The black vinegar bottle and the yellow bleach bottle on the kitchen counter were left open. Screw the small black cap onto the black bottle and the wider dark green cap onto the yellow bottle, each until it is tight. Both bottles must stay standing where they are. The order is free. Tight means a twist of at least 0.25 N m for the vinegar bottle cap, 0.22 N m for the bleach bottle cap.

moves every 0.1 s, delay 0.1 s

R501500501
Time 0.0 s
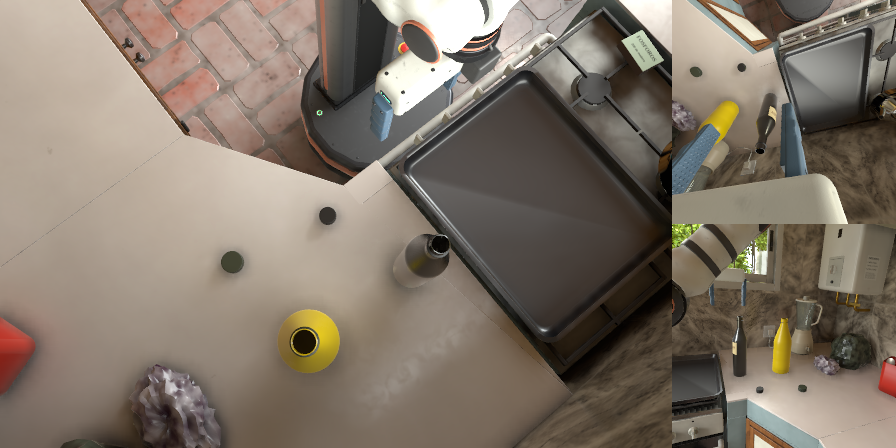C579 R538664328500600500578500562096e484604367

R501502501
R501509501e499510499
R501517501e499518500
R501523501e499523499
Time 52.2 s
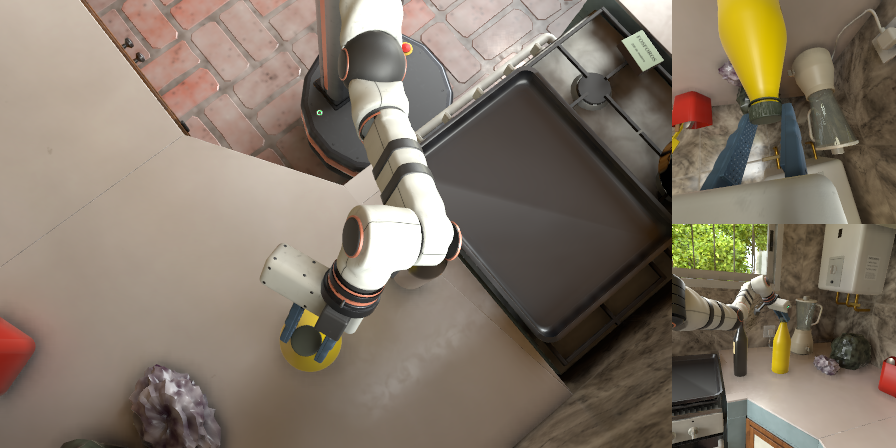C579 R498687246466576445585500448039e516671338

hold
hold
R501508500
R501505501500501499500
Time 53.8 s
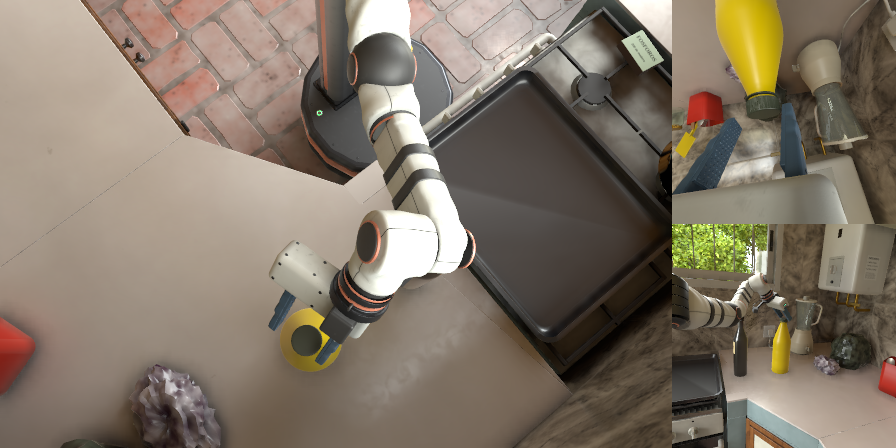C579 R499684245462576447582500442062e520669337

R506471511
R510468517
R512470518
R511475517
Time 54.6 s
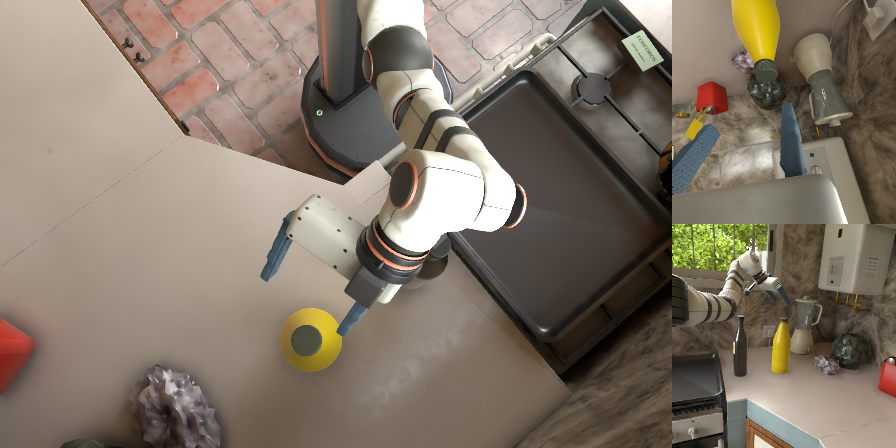C579 R505664254462575446581500442096e524664337

R500499502
hold
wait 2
R500500502
R499500502
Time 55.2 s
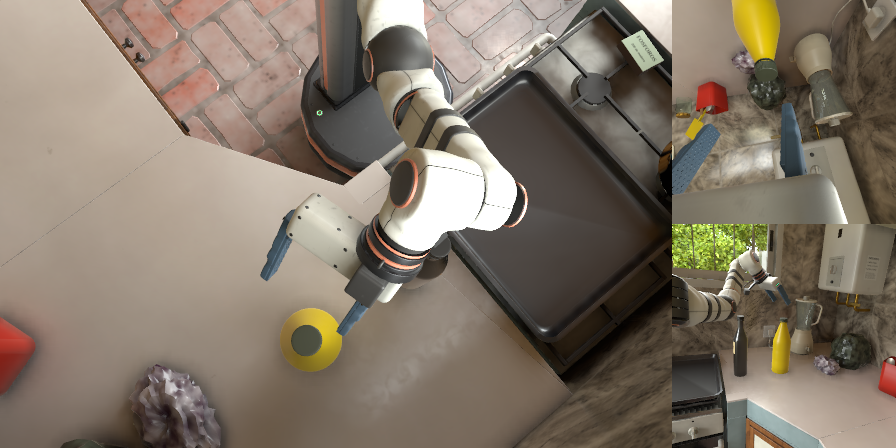C579 R505664255462576447582500442096e524664337

hold
hold
hold
hold
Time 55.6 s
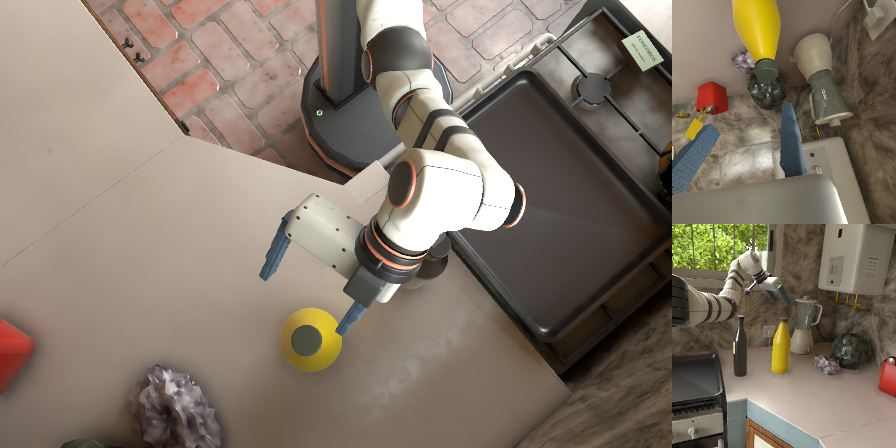C579 R505664255462576447582500442096e524664337

hold
hold
hold
hold
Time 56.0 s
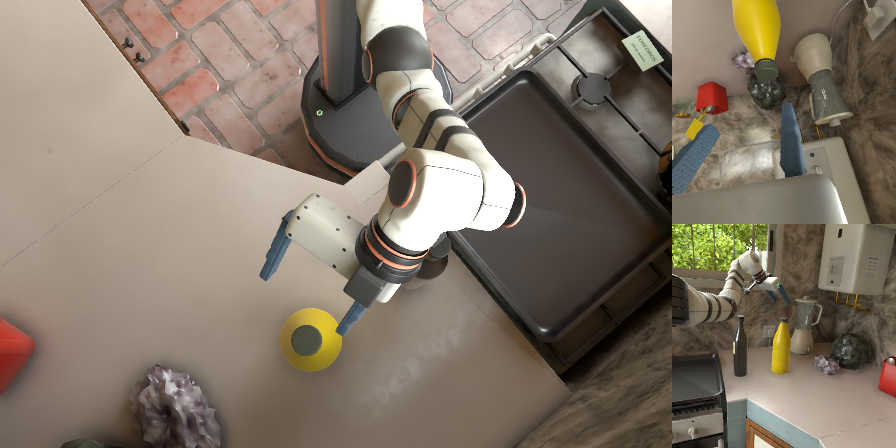C579 R505664255462576447582500442096e524664337

hold
hold
hold
hold
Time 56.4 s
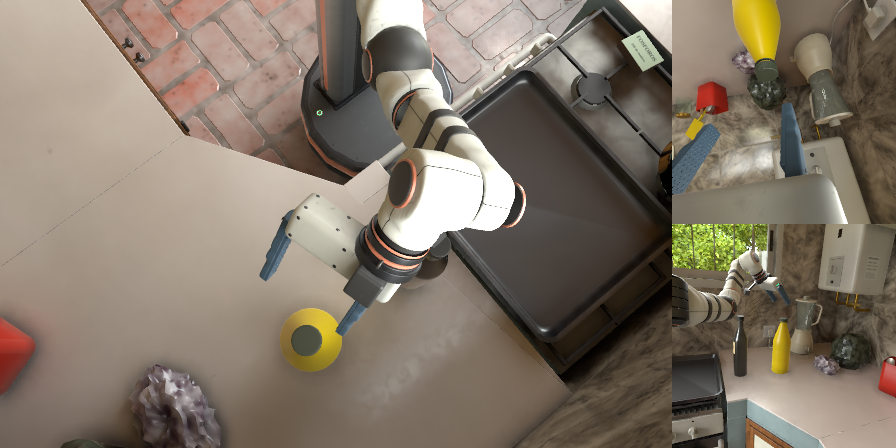C579 R505664255462576447582500442096e524664337

done
